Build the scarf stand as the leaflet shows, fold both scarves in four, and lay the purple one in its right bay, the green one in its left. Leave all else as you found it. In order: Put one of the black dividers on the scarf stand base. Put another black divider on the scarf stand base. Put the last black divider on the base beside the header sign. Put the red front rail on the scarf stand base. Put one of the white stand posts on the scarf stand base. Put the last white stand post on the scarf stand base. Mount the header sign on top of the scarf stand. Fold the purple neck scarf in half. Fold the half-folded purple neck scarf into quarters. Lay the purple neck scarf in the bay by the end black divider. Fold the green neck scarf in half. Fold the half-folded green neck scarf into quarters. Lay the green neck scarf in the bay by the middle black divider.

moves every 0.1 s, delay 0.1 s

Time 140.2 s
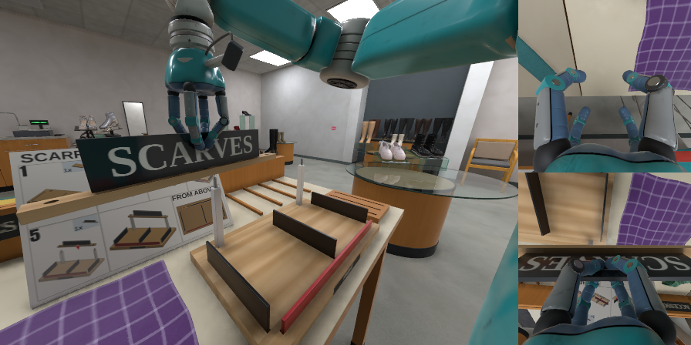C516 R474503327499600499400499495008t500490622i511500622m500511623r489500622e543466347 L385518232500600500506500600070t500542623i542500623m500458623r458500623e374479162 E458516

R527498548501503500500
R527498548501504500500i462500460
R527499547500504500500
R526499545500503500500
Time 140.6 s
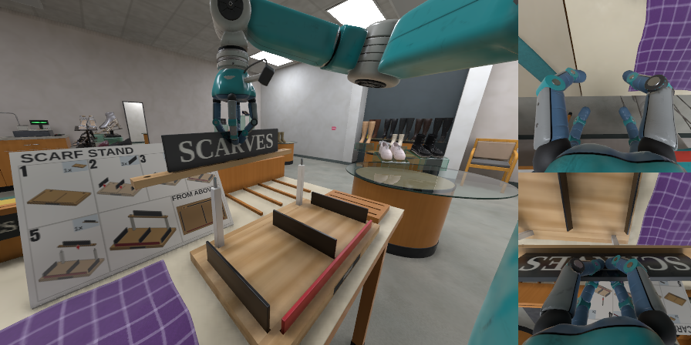C516 R486504348500600500400500500008t500490622i511500622m500511623r489500622e557465347 L384518232500600500506500600070t500542623i542500623m500458623r458500623e374479162 E458516

R523501541501502500500
R521503537
R518505532
R516505528500501500500
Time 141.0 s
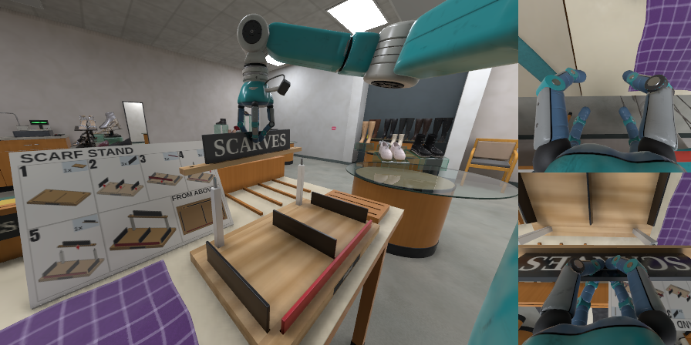C516 R494505364500600500400500503008t500490622i511500622m500511623r489500622e564466347 L385518232500600500506500600070t500542623i542500623m500458623r458500623e374479162 E458516

R512503519
R507501511
R503499505
hold
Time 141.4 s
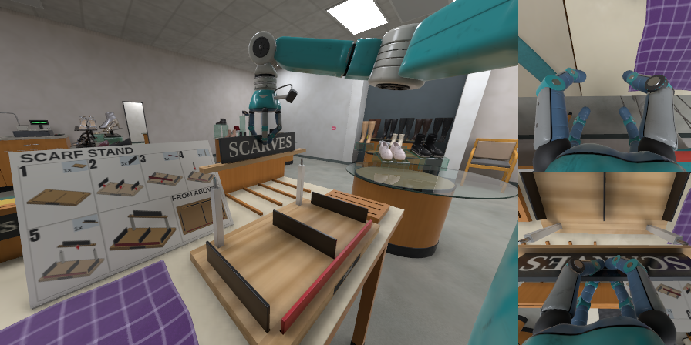C516 R500507376500600499400500504008t500490622i511500622m500511623r489500622e566467347 L385518232500600500506500600070t500542623i542500623m500458623r458500623e374479162 E458516

R501498499501500500500
hold
hold
hold
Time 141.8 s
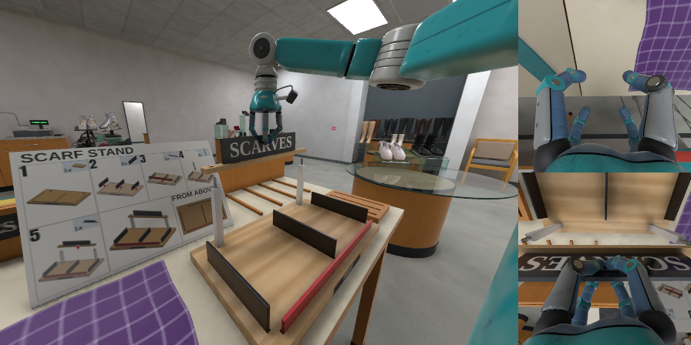C516 R501507376500600500400500504008t500490622i511500622m500511623r489500622e566467347 L385518232500600500506500600070t500542623i542500623m500458623r458500623e374479162 E458516

R503500497500500501500
R505503494501500502500
R507504493501500503500e515498497
R507504493
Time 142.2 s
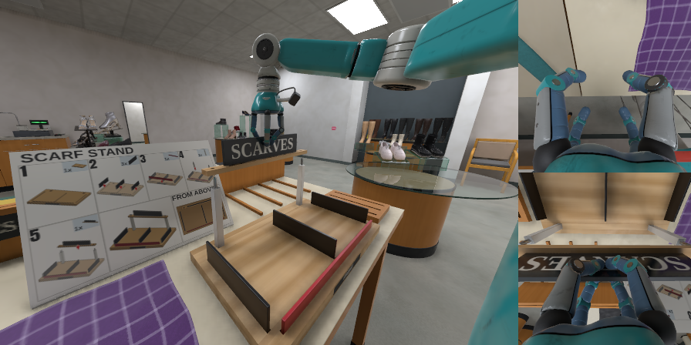C516 R502509375498600501400498504008t500490622i511500622m500511623r489500622e568467346 L385518232500600500506500600070t500542623i542500623m500458623r458500623e374479162 E458516

R504502495500500501500
R501499498500500501500
hold
R501498499
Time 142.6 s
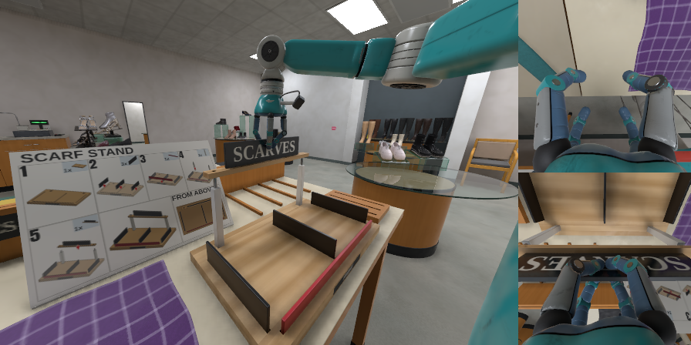C516 R503510374496600501400496504008t500490622i511500622m500511623r489500622e572467346 L385518232500600500506500600070t500542623i542500623m500458623r458500623e374479162 E458516

R501499499
R501500500t500527478i461500459r539500462
R500502500
R500504499
R501504499
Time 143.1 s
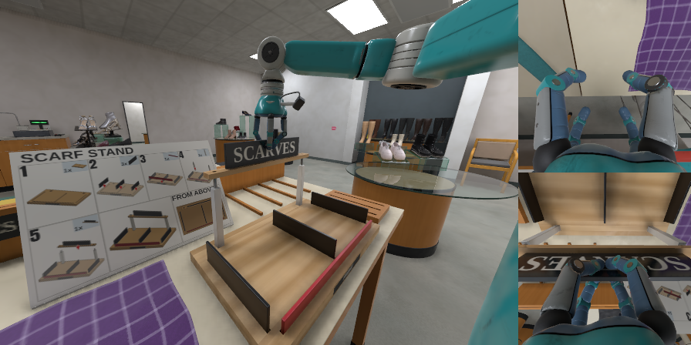C516 R503511374496600501400496504008t500490622i511500622m500511623r489500622e572467346 L385518232500600500506500600070t500542623i542500623m500458623r458500623e374479162 E458516

R501503499
R501503499
R500503499
R500503499
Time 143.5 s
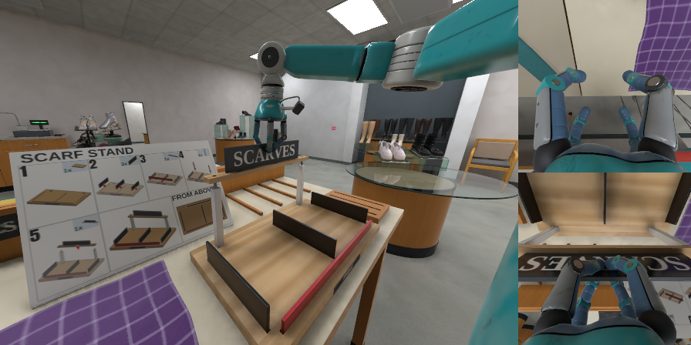C516 R503513374496600501400496504008t500490622i511500622m500511623r489500622e572468346 L385518232500600500506500600070t500542623i542500623m500458623r458500623e374479162 E458516

R501503500
R501503500
R501503499
R501503499
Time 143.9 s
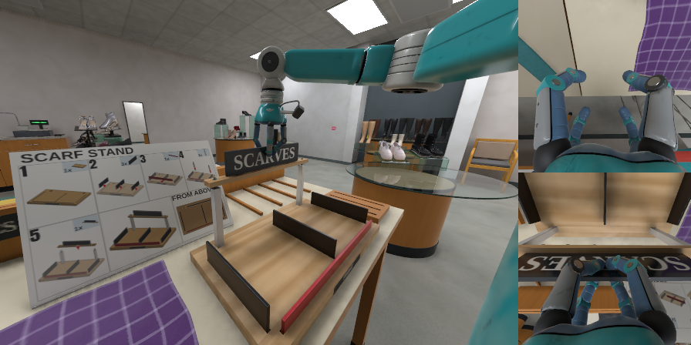C516 R503515374496600501400496504008t500490622i511500622m500511623r489500622e572469346 L385518232500600500506500600070t500542623i542500623m500458623r458500623e374479162 E458516

R501503499
R500502499
R500501499
hold
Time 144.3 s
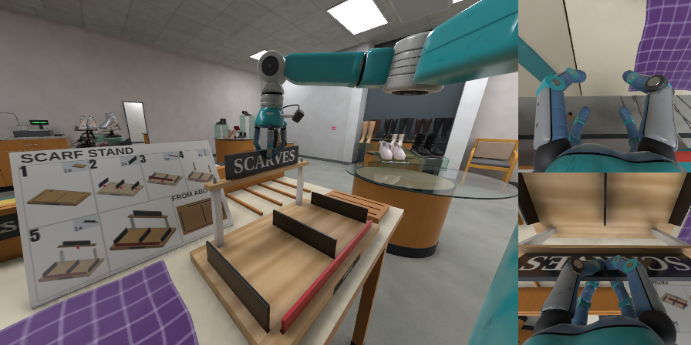C516 R503517374496600501400496504008t500490622i511500622m500511623r489500622e572470346 L385518232500600500506500600070t500542623i542500623m500458623r458500623e374479162 E458516

R501500500
hold
R500498499
R500498499
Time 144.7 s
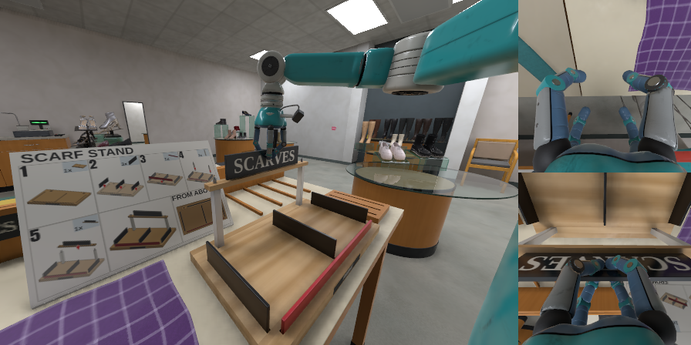C516 R503517374496600501400496504008t500490622i511500622m500511623r489500622e572470346 L384518232500600500506500600070t500542623i542500623m500458623r458500623e374479162 E458516

hold
hold
R501499500t500524483i464501466m500464469r535501470
Rt500511494i482500489m500482490r517500490
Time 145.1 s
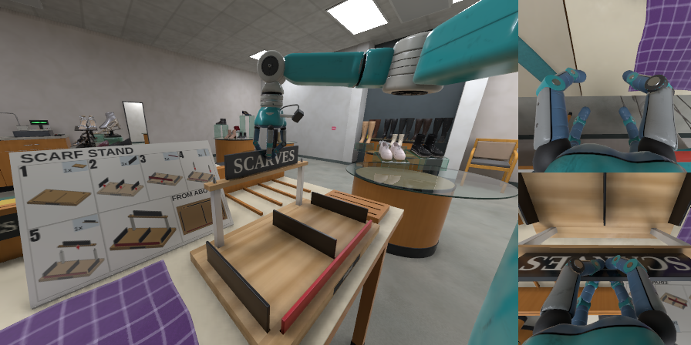C516 R503517374496600501400496504008t500490622i511500622m500511623r489500622e572470346 L385518232500600500506500600070t500542623i542500623m500458623r458500623e374479162 E458516

Rt500499500i501500500m500501500r499500500
Rt500498500i502500500m500502500r498500500
Rt500497500i503500500m500503500r497500500
Rt500497500i504500500m500503500r497500500
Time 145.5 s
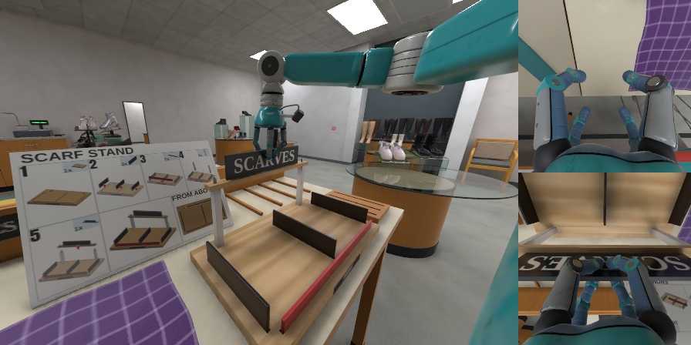C516 R503517374496600501400496504012t500488623i512500623m500513623r487500623e572470346 L385518232500600500506500600070t500542623i542500623m500458623r458500623e374479162 E458516

Rt500492500i509500500m500508500r492500500
Rt500491500i509500500m500509500r491500500
Rt500494500i506500500m500506500r494500500
hold
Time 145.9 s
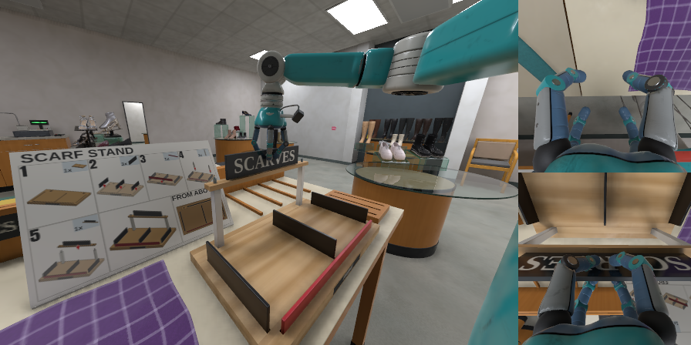C516 R503517374496600501400496504026t500481623i519500623m500519623r481500623e572470346 L385518232500600500506500600070t500542623i542500623m500458623r458500623e374479162 E458516

hold
Rt500500501
hold
hold
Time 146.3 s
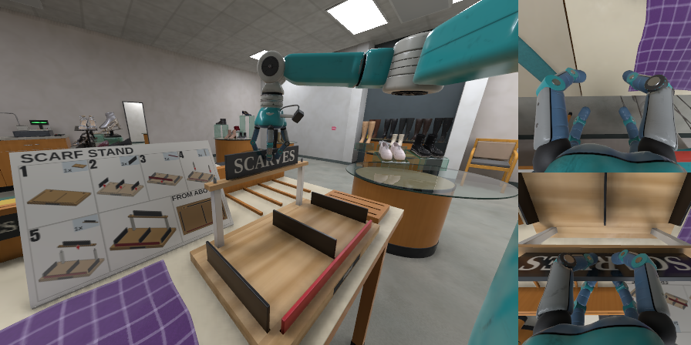C516 R503517374496600501400496504031t500478623i522500623m500522623r478500623e572470346 L385518232500600500506500600070t500542623i542500623m500458623r458500623e374479162 E458516

hold
R501484498
R502472494
R509475478
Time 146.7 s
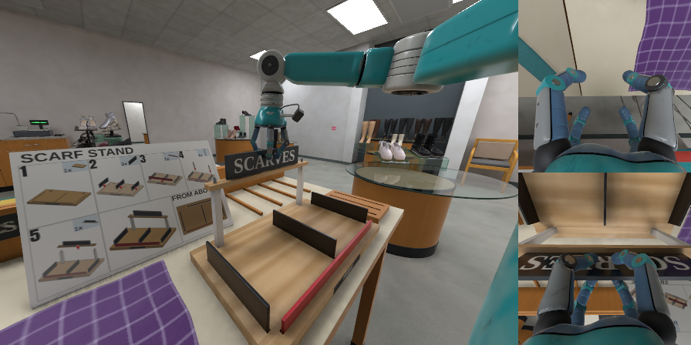C516 R503515374496600501400496504031t500478624i522500623m500522623r478500623e572469346 L385518232500600500506500600070t500542623i542500623m500458623r458500623e374479162 E458516

R514487461500499500500
R511494453500494500500
R502496450500486499500
R488497451499476498500
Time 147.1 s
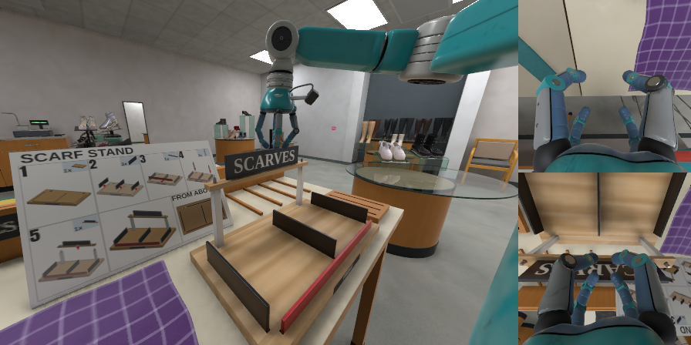C516 R507509362496600502400496503031t500478624i522500623m500522623r478500623e580465343 L384518232500600500506500600070t500542623i542500623m500458623r458500623e374479162 E458516

R477498453499467498500
R472498453500463498500e466503509
R473498455500464498500
R478498464500472498500
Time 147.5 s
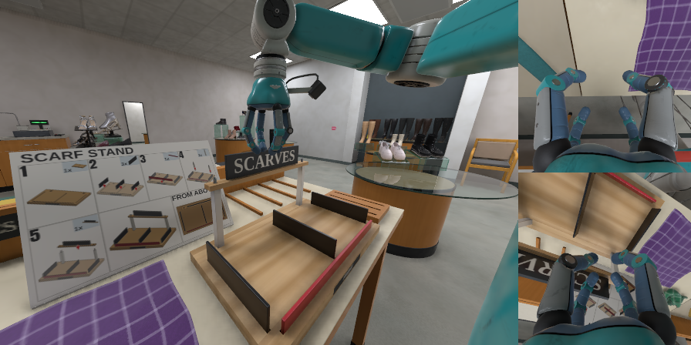C516 R500508339498600501409499458031t500478624i522500623m500522623r478500623e572466345 L385518232500600500506500600070t500542623i542500623m500458623r458500623e374479162 E458516

R486498477500482499500
R494499489499491500500
R499499496
R500498499500500500500
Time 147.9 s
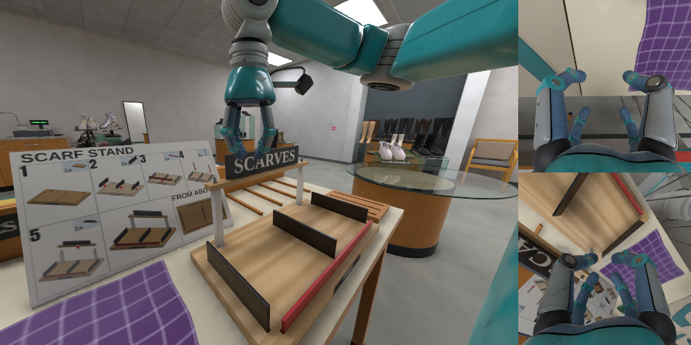C516 R493508328500600500426500432031t500478624i522500623m500522623r478500623e562467347 L385518232500600500506500600070t500542623i542500623m500458623r458500623e374479162 E458516

hold
Ri500500501
Rt500493502i511500504m500507502r490500503
Rt500476505i536500504m500523505r467500504
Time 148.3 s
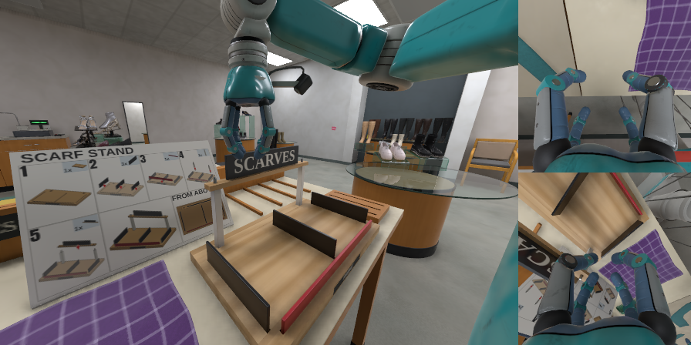C516 R493508328500600500427500432031t500478624i522500623m500522623r478500623e561467347 L385518232500600500506500600070t500542623i542500623m500458623r458500623e374479162 E458516

Rt500461503i558500495m500540503r444500496
Rt500461498i560500484m500543498r444500489
Rt500471495i541500482m500531495r461500486
R501499499i521500487r481500490
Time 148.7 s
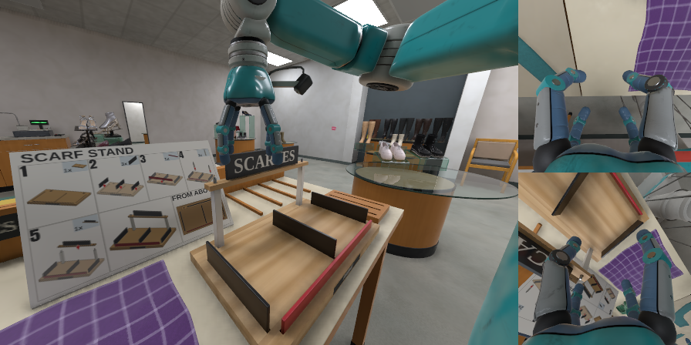C516 R493508328500600500426500432101t500442628i573500623m500557628r430500624e561467347 L384518232500600500506500600070t500542623i542500623m500458623r458500623e374479162 E458516

Ri510500492r489500492
Rt500498499i505500496r490500493
hold
Ri502500499 Lt500505501i508500502m500496501r492500501
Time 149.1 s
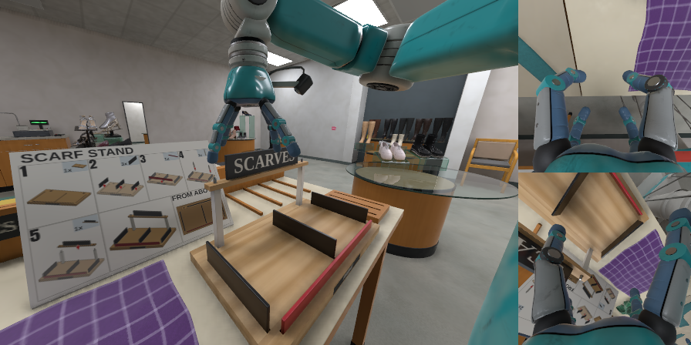C516 R493508328500600500426500432126t500428624i595500610m500572623r408500612e561467347 L385518232500600500506500600070t500542623i542500623m500458623r458500623e374479162 E458516

Lt500515503i524500501m500486503r476500501
Rr499500499 Lt500523502i537500496m500476502r460500494
Lt500525499i539500489m500474499r462500490
Lt500517497i529500488r472500488
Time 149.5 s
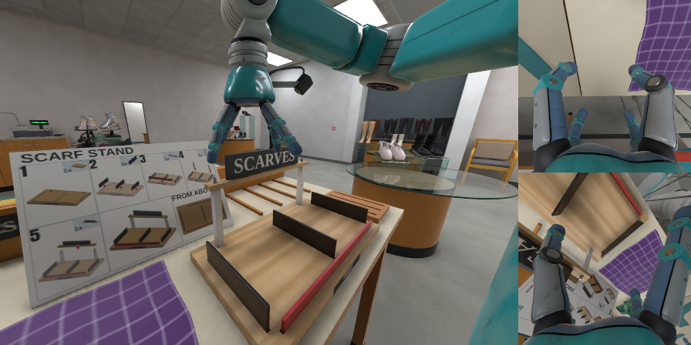C516 R493508328500600500426500432126t500427623i597500608m500573623r404500609e561467347 L385518232500600500506500600097t500556626i563500624m500445626r437500624e374479162 E458516

Li516500491r485500491
Li510500493r491500494
Li507500494r494500495
Li505500496r495500496 E502501
